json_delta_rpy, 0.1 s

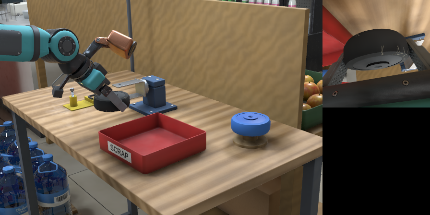R 453 197 92, 57 23 -79, -36 93 1, 99. Camera 330 -959 481, 21 92 -34, 97 -23 -4

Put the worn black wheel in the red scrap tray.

{"arm": {"position": {"x": 10.8, "y": -20.7, "z": 1.4}, "rotation": {"roll": 0.3, "pitch": -0.1, "yaw": -0.7}, "grip": 0.81}}
